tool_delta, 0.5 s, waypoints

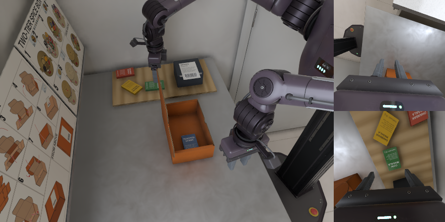R -77 682 821, -2 100 1, 10 -1 100, 87. L 169 621 338, 0 100 0, -94 0 -34, 30. Base. Camera 1653, -4 75 66, 100 5 0

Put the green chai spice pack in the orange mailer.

R526516505501498477500 L500500500 B500500500
